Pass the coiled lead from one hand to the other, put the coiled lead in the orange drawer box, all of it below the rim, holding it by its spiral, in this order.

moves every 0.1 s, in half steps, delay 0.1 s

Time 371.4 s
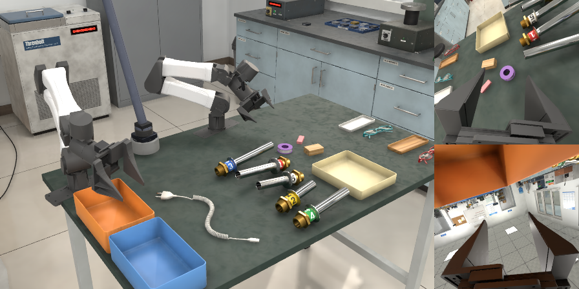C528 R447665502581522446556495583075 L541667623557546432424562478075

hold
L496496492503504495500
L489490477508512489500
L481484462512520479500
L474478447517528473500
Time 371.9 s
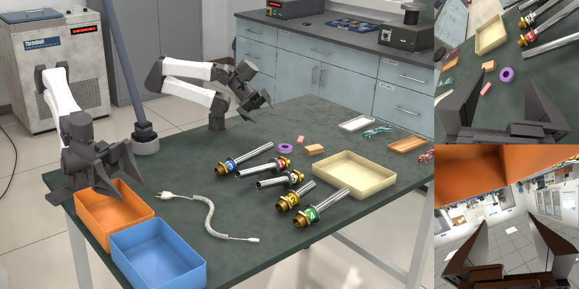C528 R447665502581522446556495583075 L539666621556546431426566484075

L466474431523536465500
L459468419527542458500
L451474411531548453500
L450488405532550452500
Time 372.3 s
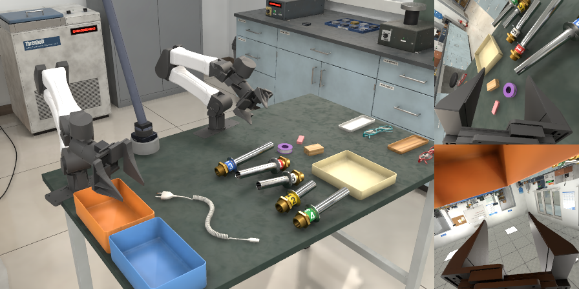C528 R447665502581522446556495583075 L533661608550545426443581510075

L448502404532550452500
L449510402532550452500
L449514402534550453500
L450514405531548453500
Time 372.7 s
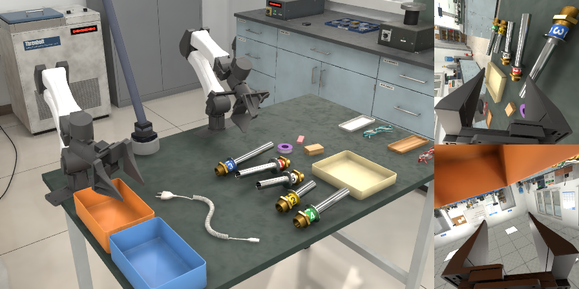C528 R447665502581522446556495583075 L524661590539546421478589541075

L449514407531548453500
L449514407532548452495
L450514405532548452500
L448516404532550452493
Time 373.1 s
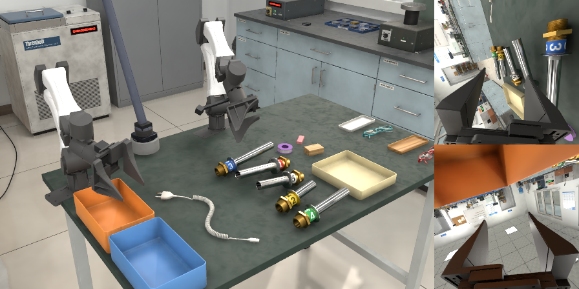C528 R447665502581522446556495583075 L515663572529552420520579558070

L450518405534548453500
L450520405534548453497
L453528408532548452500
L457540415532548452496
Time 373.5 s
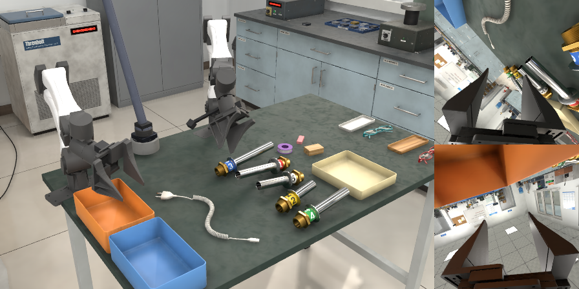C528 R447665502581522446556495583075 L505665554522560423560554559063

L461552423532546454500
L467560432531544456497
L471562445528540461500
L472556453523536465496
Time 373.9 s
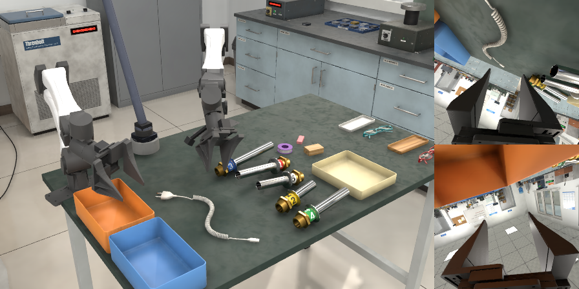C528 R447665502581522446556495583075 L498675539519569430587522545056

L478544462520528472500
L482532470515522479500
L488522482509514487500
L494512491
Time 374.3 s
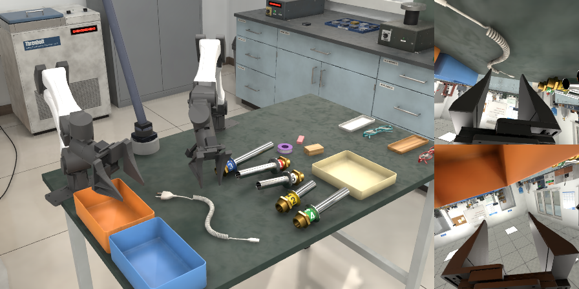C528 R447665502581522446556495583075 L494682532519573435595502530052

hold
hold
L502504501
L504512491500502497500
L508520479497502498497
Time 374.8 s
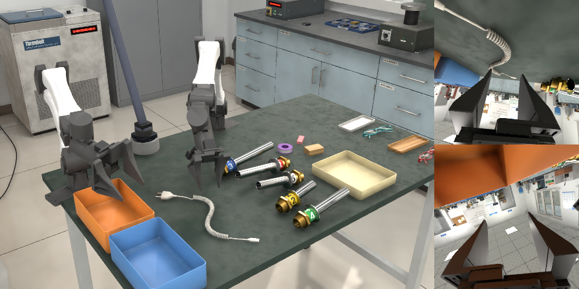C528 R447665502581522446556495583075 L494683532519574435596501528052

L510526468497504498500
L512528467496504499497
L512534467496504499500
L511538471494504498500
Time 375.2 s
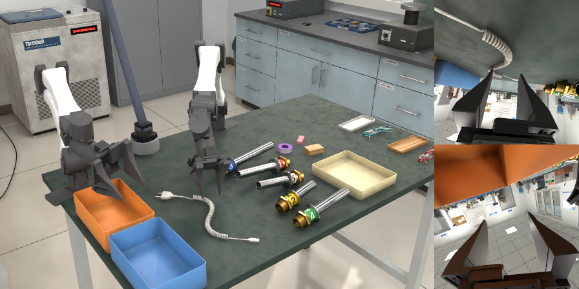C528 R447665502581522446556495583075 L495687527518572433596500526048

L508536479497504498500
L505532486497504498496
L502526494
L501520496497502500500
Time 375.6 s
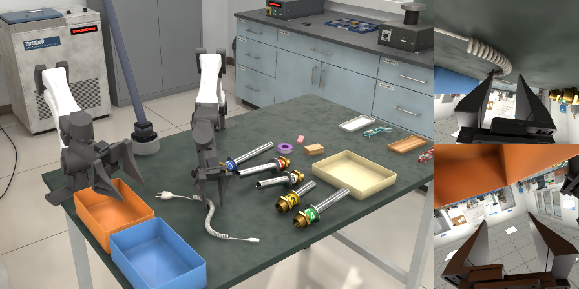C528 R447665502581522446556495583075 L497694523517570431597500524044

L501516498499502502460
L500516497499502502460
L497516500502502501478
hold
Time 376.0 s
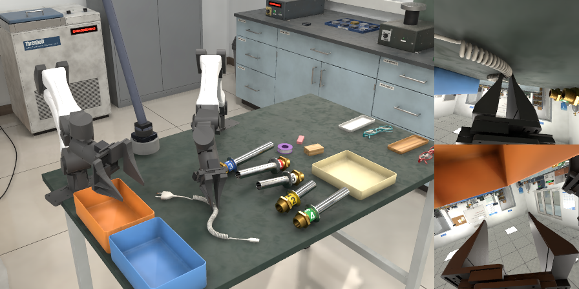C528 R447665502581522446556495583075 L497694522518568429597499524011

hold
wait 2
R505494503499492502500 L497510505503504502500
R510486507499484502500 L495502507503506502500
R515478510499476504500 L497490508503508502500
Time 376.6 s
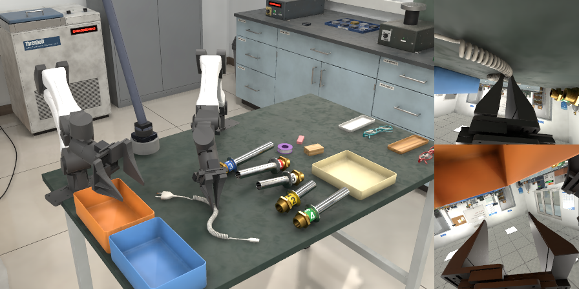C528 R447665502582522447555495583075 L498694521518568428597499523011

R520474514498470506500 L496476509503512502500
R524470517498464506500 L495456507502516501500
R527466521500460507500 L492440504500518500500
R528466523499458509500 L491426506497522500500
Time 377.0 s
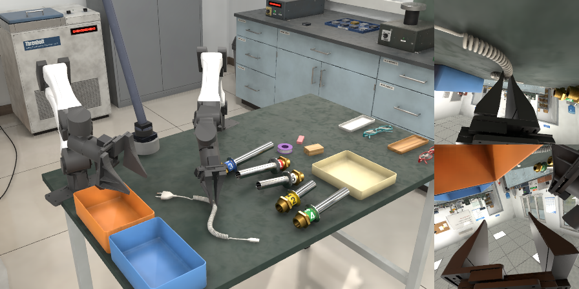C528 R450661504590524463539498592075 L497690522512569428599500517011

R533466523497456508500 L490416507497526500500
R534472524497458508500 L491406509497528500500
R536476526500458507500 L490402510497530500500
R537478527499456509500 L490398515497532500500
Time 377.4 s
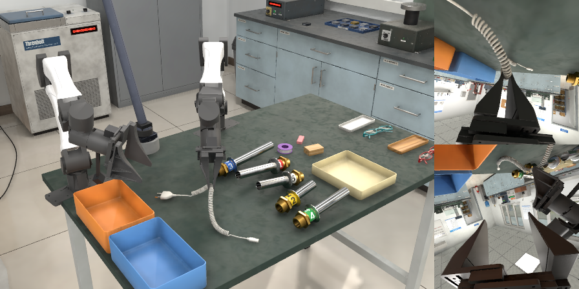C528 R456654508595529488513500599075 L495676523501568426600500501010

R539480525497456508494 L487400518497532500500
R537480527498456506500 L489398519497532500500
R537480527500456507496 L489396519497532500500
R537480527499456509500 L489400519497530500500
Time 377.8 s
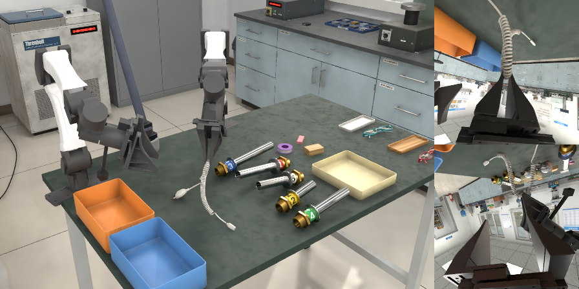C528 R463651513593533514485502599069 L493657526485567427598501481010

R539482525497458508496 L489408519496528499500
R537482527498458506500 L491422516497524500500
R536482526500458507496 L492432514497522500500
R531484522500464507500 L494444513499518502500
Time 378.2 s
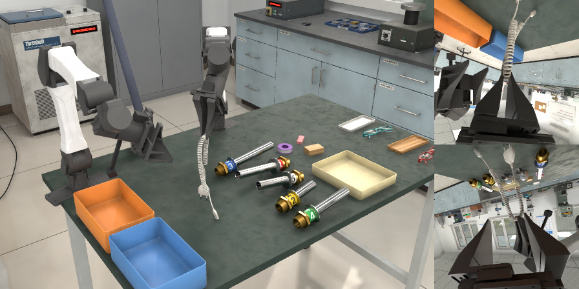C528 R470647518584538538458502591061 L491640530472565429593500463010

R524486517498470506496 L494454513500514500500
R520490514499476504500 L496466509500510500500
R515494510500484503500 L498478506500506500500
L498488503500504500500
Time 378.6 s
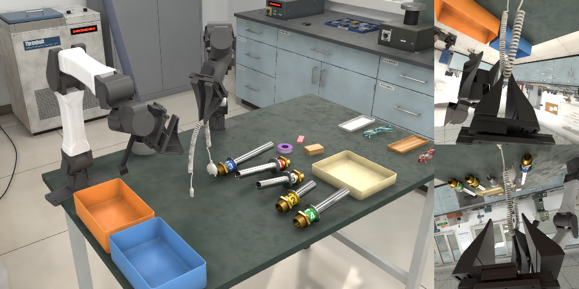C528 R475644521573542554440500580053 L490631532465565432589500455010

R502498504500496500500
hold
hold
hold
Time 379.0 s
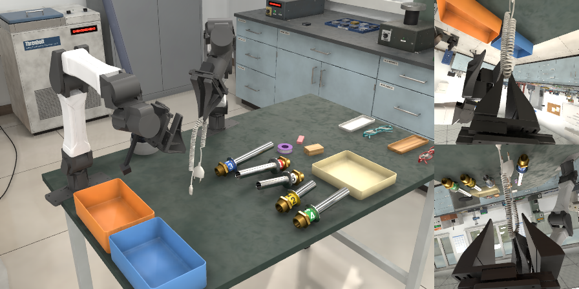C528 R476644522571542557437500578053 L490629532464565433589500454010

L500500500
hold
hold
hold
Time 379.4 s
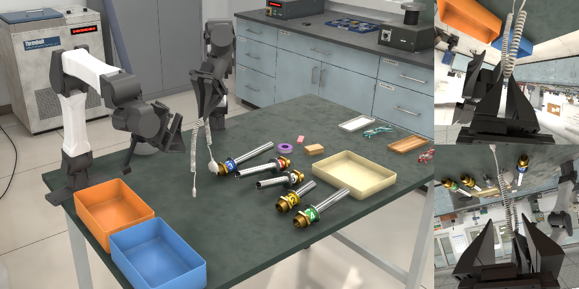C528 R476644522571542557437500578053 L490629532464565433589500454010

hold
hold
hold
hold
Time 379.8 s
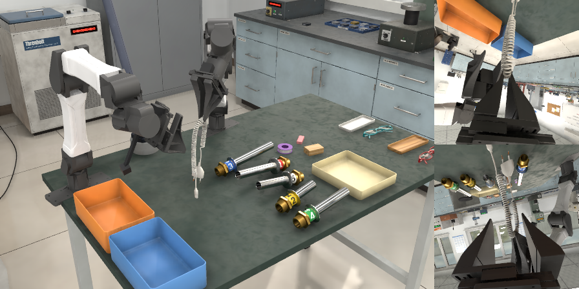C528 R476644522571542557437500578053 L490629532464565433589500454010

hold
hold
hold
hold
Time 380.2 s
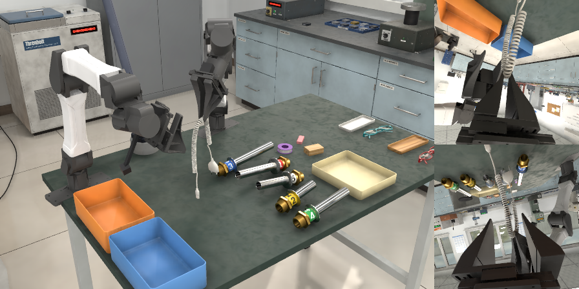C528 R476644522571542557437500578053 L490629532464565433589500454010

hold
hold
hold
R515504510
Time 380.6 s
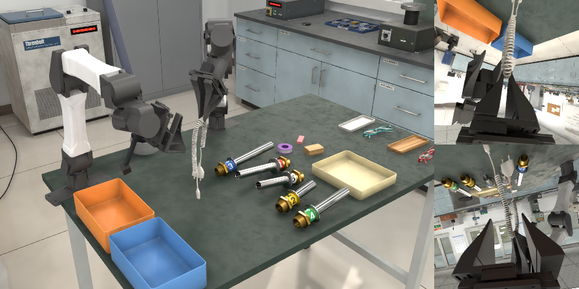C528 R476644522571542557437500578053 L490629532464565433589500454010

R530508524500500500497
R543512536
R551510542
R551508539
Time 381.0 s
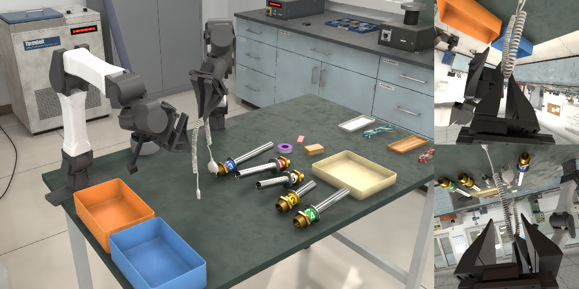C528 R481645526571542557437500578050 L490629532464565433589500454010

R546504535
R535504527
R525502520500500500497
R513502512
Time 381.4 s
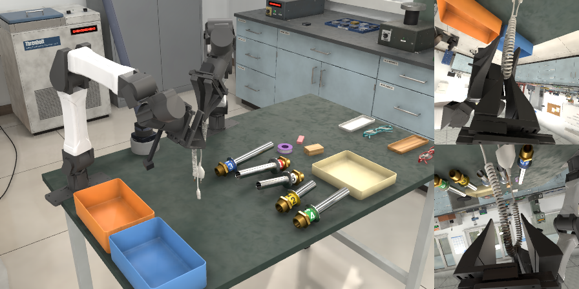C528 R489646532571542557437500578050 L490629532464565433589500454010

hold
R502500501
R501500498500500500460
R501500498500500500460
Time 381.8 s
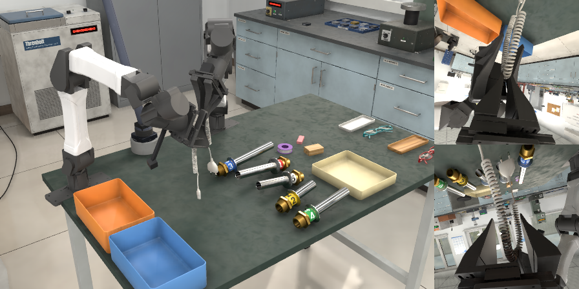C528 R491647534570542557437500578047 L490629532464565433589500454010

R500500500500500500475
hold
hold
hold
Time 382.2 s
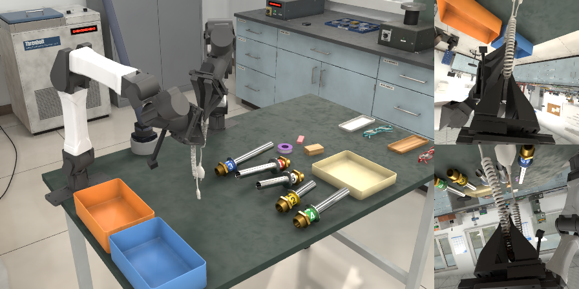C528 R491647534570542557437500578009 L490629532464565433589500454010

hold
hold
hold
hold
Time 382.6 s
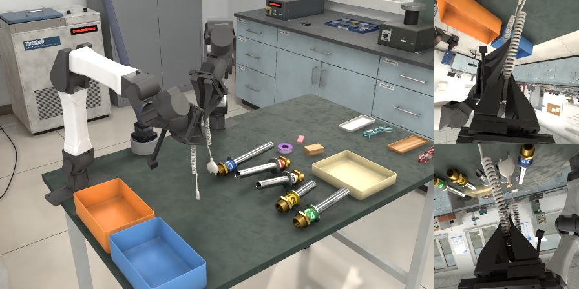C528 R491647534570542557437500578008 L490629532464565433589500454010

hold
hold
hold
hold
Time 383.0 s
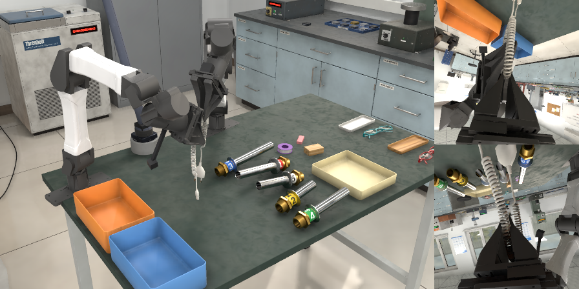C528 R491647534570542557437500578008 L490629532464565433589500454010

hold
hold
L500498500497502500518
hold
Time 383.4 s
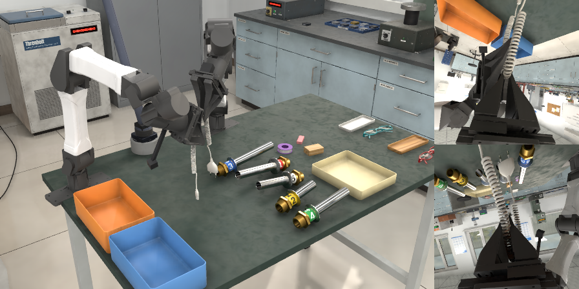C528 R491647534570542557437500578008 L490629532464565433589500454010

hold
hold
L500498497500500500500
R498496499500502500500 L504498505500498500500
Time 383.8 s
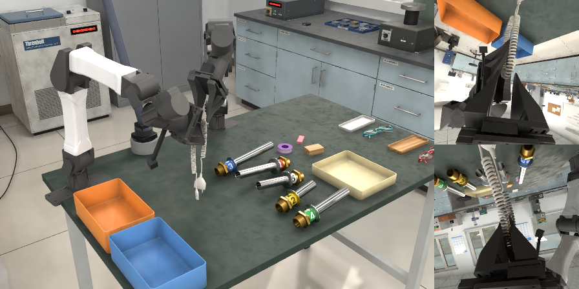C528 R491647534570542557437500578008 L490630532464564433588500453028

R495492497499506502500 L512502518500496500508
R489486495499512502500 L519508536503492500500
R483478493500518503500 L528510550503490500510
R474470489502524504500 L537514566504486498500
